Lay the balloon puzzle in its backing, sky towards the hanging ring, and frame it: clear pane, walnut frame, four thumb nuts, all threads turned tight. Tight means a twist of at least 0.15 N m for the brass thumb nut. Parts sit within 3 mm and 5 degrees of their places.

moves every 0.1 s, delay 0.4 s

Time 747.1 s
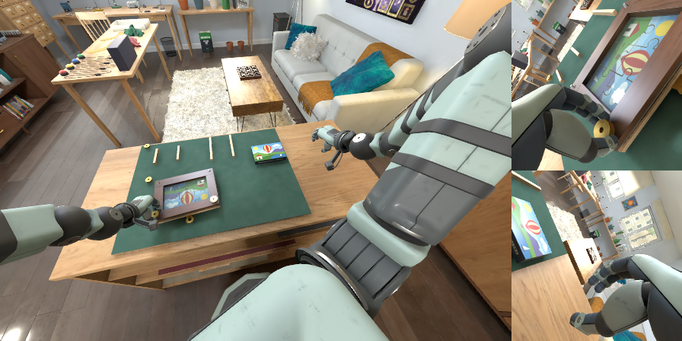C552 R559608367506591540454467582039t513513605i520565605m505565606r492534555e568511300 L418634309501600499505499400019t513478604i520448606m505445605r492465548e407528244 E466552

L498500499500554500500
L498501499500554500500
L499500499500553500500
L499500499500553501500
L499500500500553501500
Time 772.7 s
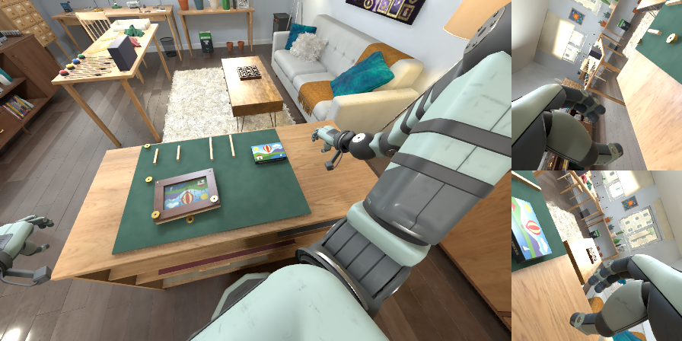C552 R559608367506591540454467582039t513513605i520565605m505565606r492534555e568511300 L367609284469591529528538412040t512487605i520435605m505435605r492466555e391540186 E466552

hold
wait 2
L501499499 B502503502
B507513508
B513527517
B518540525
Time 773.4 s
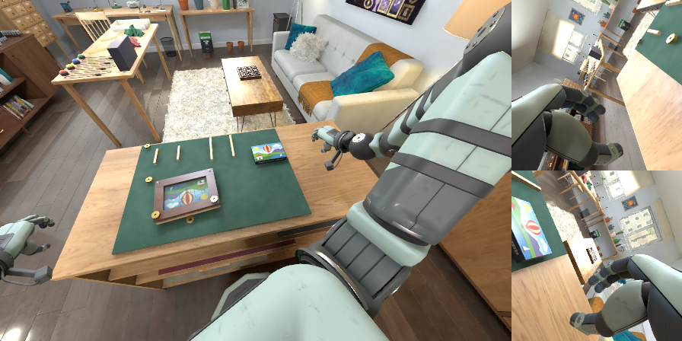C552 R559608367506591540454467582039t513513605i520565605m505565606r492534555e568511300 L367609284469591529528538412040t512487605i520435605m505435605r492466555e390540186 E466552

B522548530
R496497498501500499500 B524551532
B523549530
B520543527
B515532520
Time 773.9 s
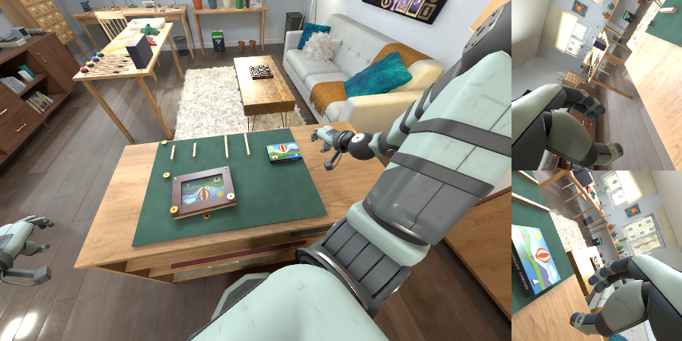C552 R558609366506591540454467582039t513513605i520565605m505565606r492534555e570511300 L366609284468591528528537412040t512487605i520435605m505435605r492466555e391540187 E466552

B509519512
B505508506
B507509507
B515520515
B523534523
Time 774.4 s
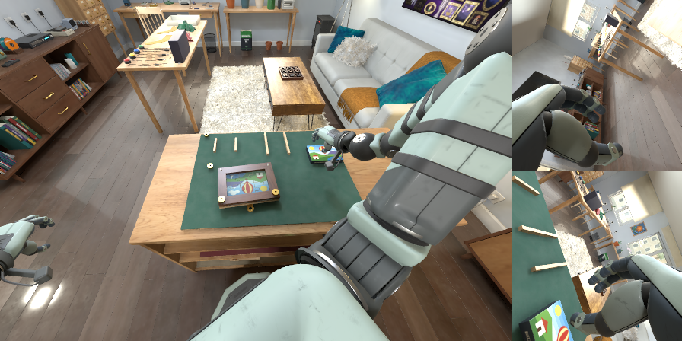C552 R560608367507591541454467582039t513513605i520565605m505565606r492534555e572511300 L368610284469591529528538412040t512487605i520435605m505435605r492466555e393539187 E466552

B529543529
L491505498500500499500 B532547532
B532546532
B528541529
R506501499 B521531522
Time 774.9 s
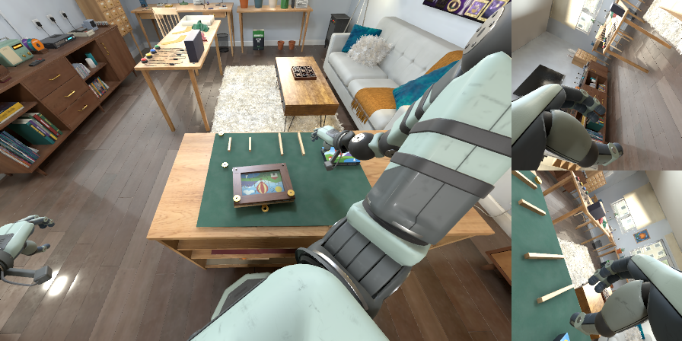C552 R557609367506591540454467582039t513513605i520565605m505565606r492534555e569511299 L366608284468590528527538411040t512487605i520435605m505435605r492466555e390540187 E466552

L505496498 B513520514
B505508506
hold
hold
hold
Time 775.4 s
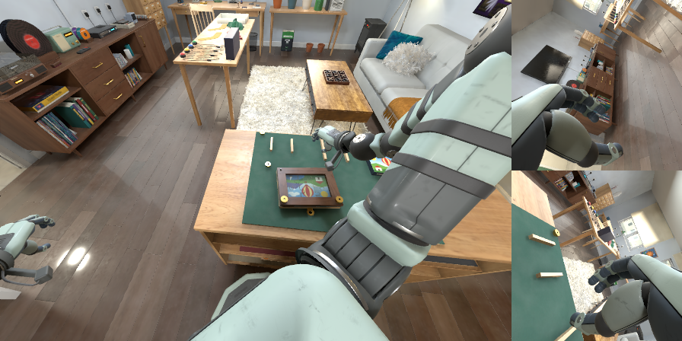C552 R560608367507591541454467582039t513513605i520565605m505565606r492534555e572511300 L368610284469591529528537411040t512487605i520435605m505435605r492466555e393539186 E466552

hold
hold
hold
hold
hold
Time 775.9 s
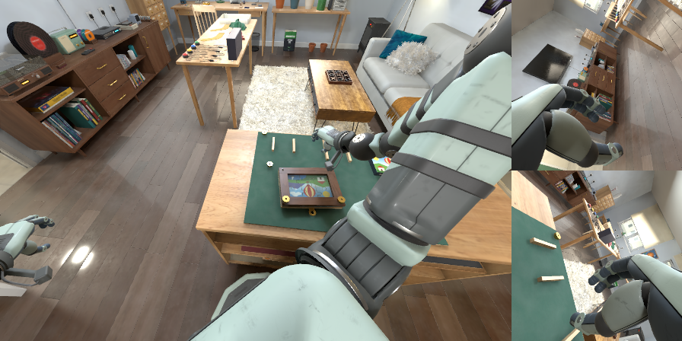C552 R558609367506591541454467582039t513513605i520565605m505565606r492534555e567511300 L367609284468591528527537411040t512487605i520435605m505435605r492466555e390539186 E466552

hold
R480507504491503503500i500501500e458496518
R459514509483505505500e419498531
R449519510481506505500e418505525
R450519509483507505500e437509514
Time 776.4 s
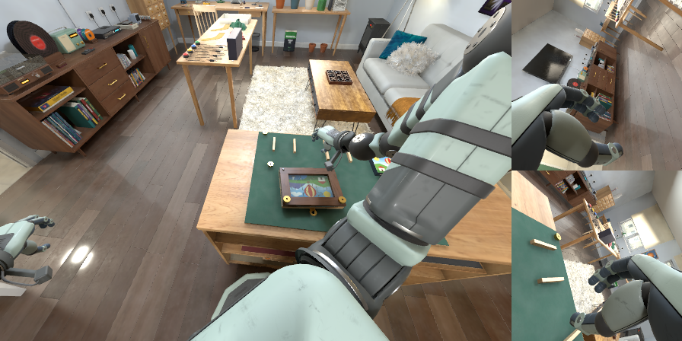C552 R559608367507591541454467582039t513513605i520565605m505565606r492534555e568511300 L367609284469591528527537411040t512487605i520435605m505435605r492466555e390539186 E466552

R453518508486507505500e448511508
R455517507489507504500e455513506
R459519506492507502500e466513505
R464520506494506501500
R475522505496504500500
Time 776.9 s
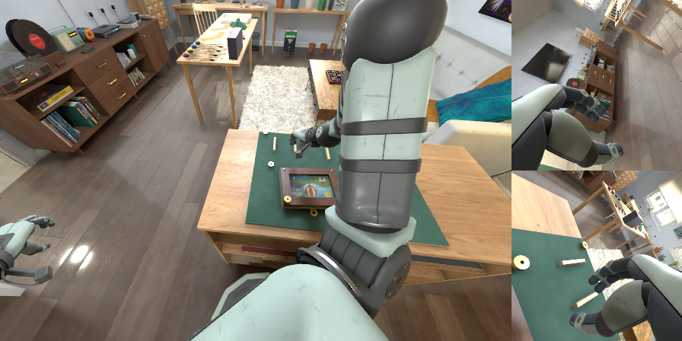C552 R537617370502599513464489593039t513513605i520566605m505565606r492534555e538512310 L367609284469591528528537411040t512487605i520435605m505435605r492466555e391539186 E466552

R486523503498502500500
R495523501
R500521500
R502513500
hold
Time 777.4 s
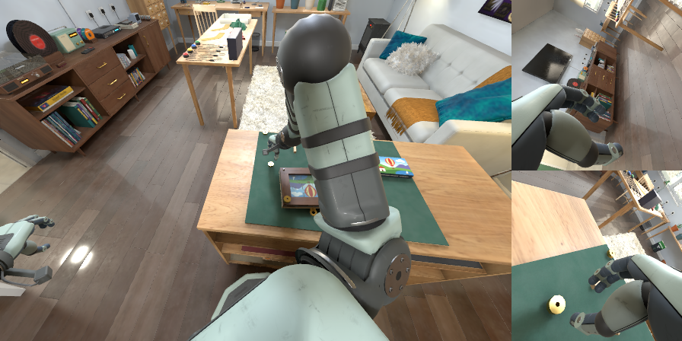C552 R518628374501600500474500596039t513513605i520566605m505565606r492534555e519520314 L367609284469591528528537411040t512487605i520435605m505435605r492466555e391539186 E466552

hold
hold
R501499499
hold
R501499500
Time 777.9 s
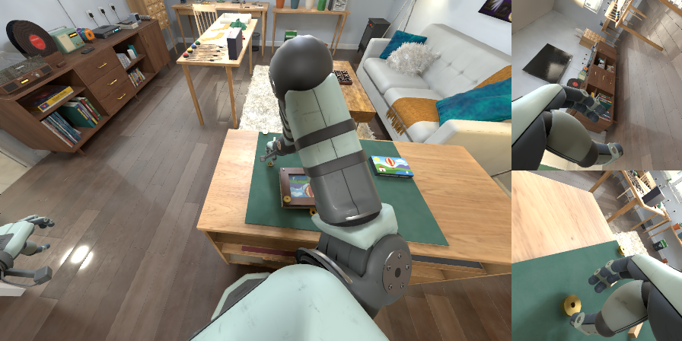C552 R517636374500600500474500597039t513513605i520566605m505565606r492534555e517526318 L367609284469591528527537411040t512487605i520435605m505435605r492466555e391539185 E466552

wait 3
R501505497
R500511495
R500513495
R500511497
R501511498
R501510499
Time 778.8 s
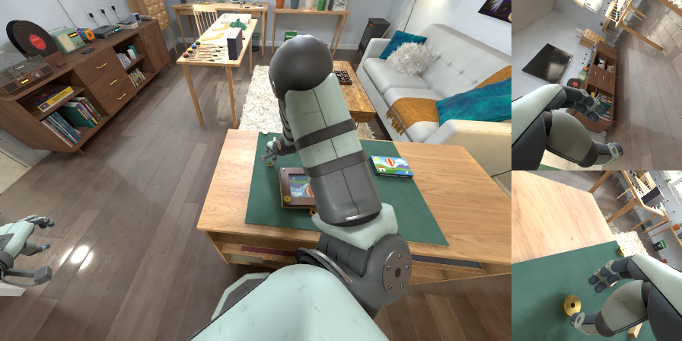C552 R517636374500600500474500597039t513513605i520566605m505565606r492534555e517526319 L367609284469591528527537411040t512487605i520435605m505435605r492466555e391539186 E466552

R501506500
hold
Rm501501500
hold
Rm501502500
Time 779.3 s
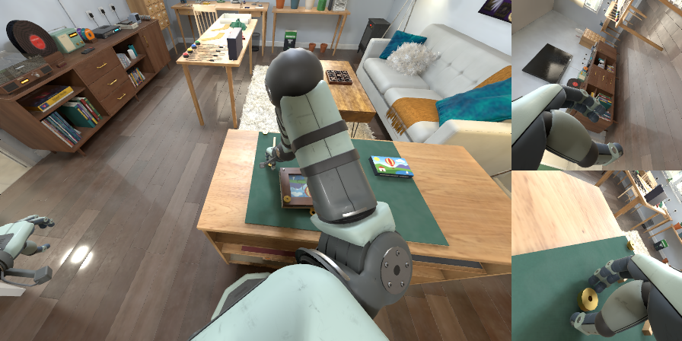C552 R517643372500600500474500597039t513513605i520566605m505565606r492534555e516531322 L367609284469591528527537411040t512487605i520435605m505435605r492466555e391539186 E466552

R501501499t499499500
R501502499
Rm500501500
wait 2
R501499500t500503500i500497500m500497500
R501496500t500505500i500495500m500495500
hold
Rt500505500i500495500m500495500
Rt500504500i500495500m500495500
R501499499t500504500i500495500m500495500
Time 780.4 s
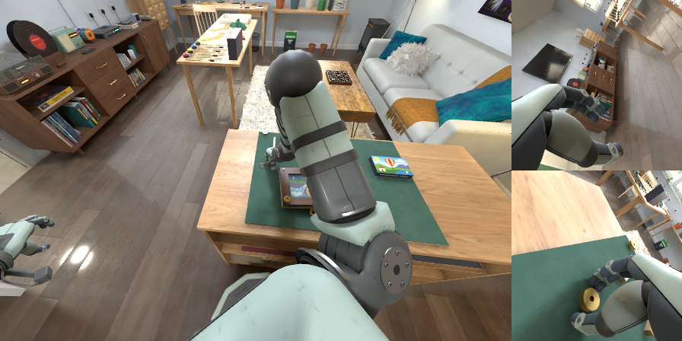C552 R517643372500600500474500597039t513514605i520565605m506566605r492534555e516531322 L367609284469591528527537411040t512487605i520435605m505435605r492466555e391539186 E466552

Rt500505500i500495500m500495500
Rt500505500i500495500m500495500
Rt500500499i500495500m500499500
Rt500504499i500498499m499498499
Rt501510497i500497499m499496498r500500499
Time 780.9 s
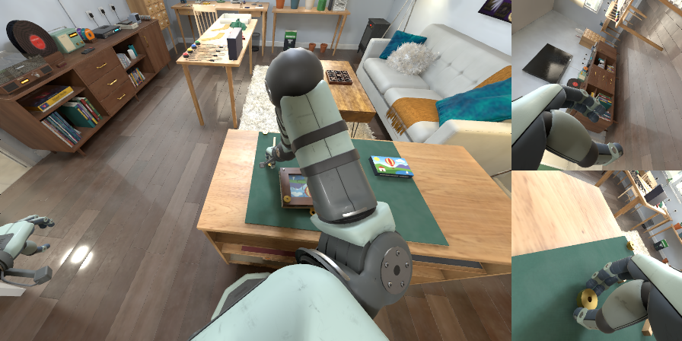C552 R517642372500600500474500597024t513520605i520557605m506557605r492534555e516531321 L367609284469591528527537411040t512487605i520435605m505435605r492466555e391539186 E466552

Rt501516496i499496498m499494498r500500497
Rt501516496i499494499m500494498
Ri499493498m500493497
R501498500r500500498
R502491500r500500498
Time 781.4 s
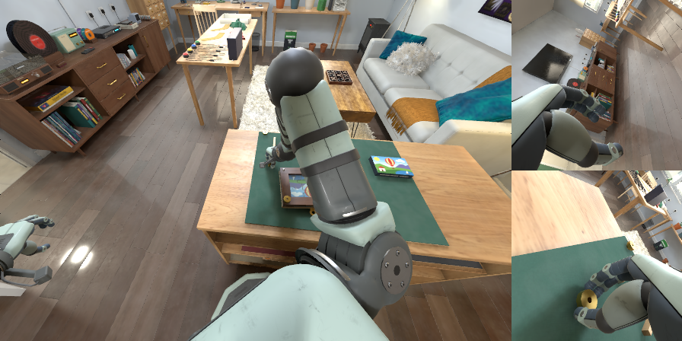C552 R517642372500600500474500597021t513521605i520554605m505555605r492534555e516531321 L367609284469591528527537411040t512487605i520435605m505435605r492466555e391539186 E466552

R502481499r500500498
R504472499
R507466498r500500498
R514465497502497499500
R522466496504493498500
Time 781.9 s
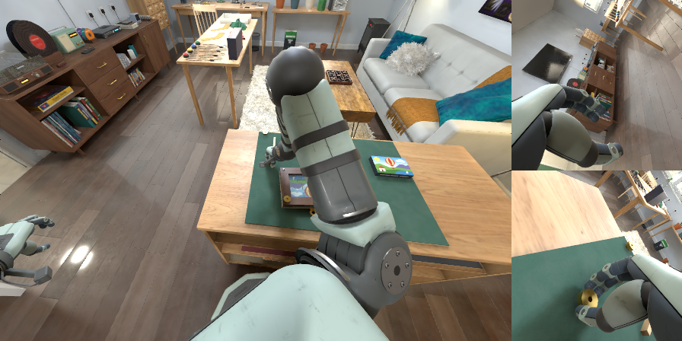C552 R517640372500600500474500597019t513523604i520554605m505555605r492534551e516529321 L367609284469591528527537411040t512487605i520435605m505435605r492466555e391539185 E466552

R535473493507488497500r500501498
R546481491510483497500
R553488491510480498500
R556493491508478498500
R555498491504478499500r500501500e555512507
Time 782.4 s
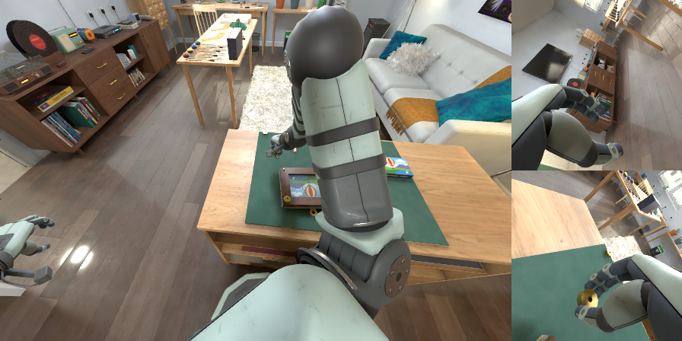C552 R523624371502600503469497595019t513523604i520554605m505555605r492534549e523517312 L367609284469591528528537411040t512487605i520435605m505435605r492466555e391539186 E466552

R554501491500478499500e540518511
R554503492494477499500e536521510
R552505493490478498500
R547509493489481497500
R540513493489484497500
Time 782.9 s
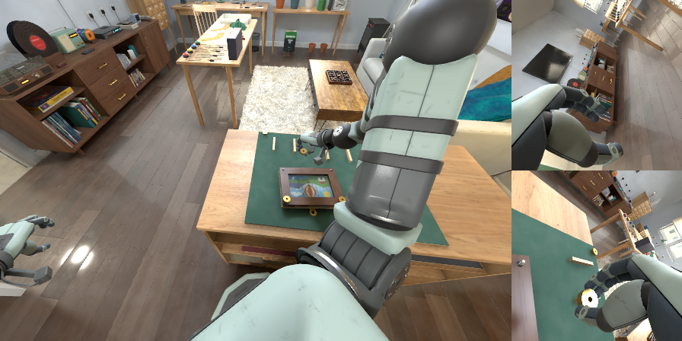C552 R549618367500598518438486577019t513523604i520554605m505555605r492535547e554515313 L367609284469591529527537411040t512487605i520435605m505435605r492466555e390539186 E466552

R524518495493490498500
R509520498
R501513499
hold
hold
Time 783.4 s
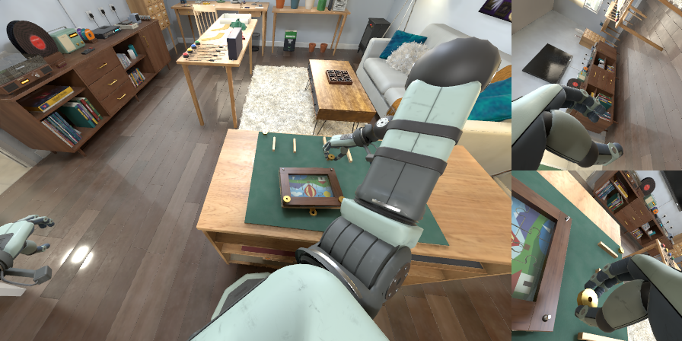C552 R576622363499600502413498549019t513523604i520554605m505555605r492536547e572528317 L367609284469591528527537411040t512487605i520435605m505435605r492466555e390539186 E466552

hold
hold
hold
hold
R499499499
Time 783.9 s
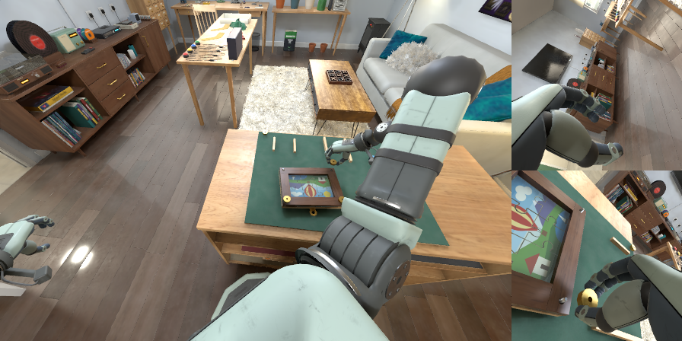C552 R578628363500600500411500547019t513523604i520554605m505555605r492536547e575532320 L367609284469591528527537411040t512487605i520435605m505435605r492466555e390539186 E466552

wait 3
R500501496
R500503494
R500503493
R500503493
R499504492
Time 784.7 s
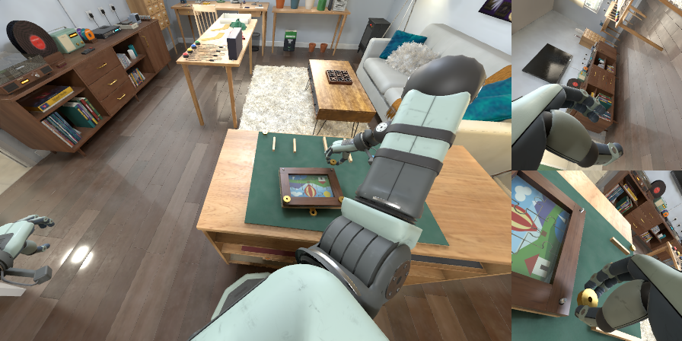C552 R578628363500600500412500547019t513523604i520554605m505555605r492536547e575532320 L367609284469591528527537411040t512487605i520435605m505435605r492466555e390539186 E466552

R499504493
R500501496
hold
R500499498
hold
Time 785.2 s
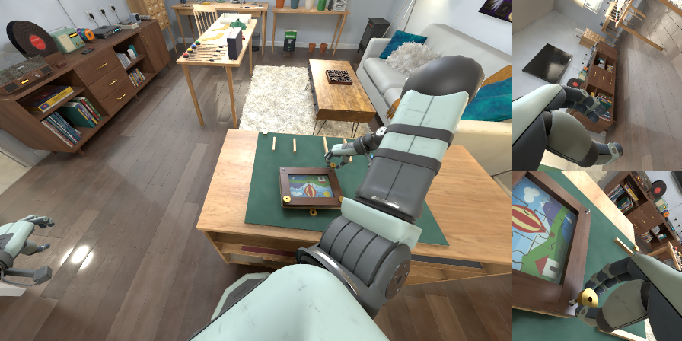C552 R577630359500600500412500547019t513523604i520554605m505555605r492536547e574532320 L367609284469591528527537411040t512487605i520435605m505435605r492466555e390539186 E466552

hold
hold
R501501500
R501502500
R500503500
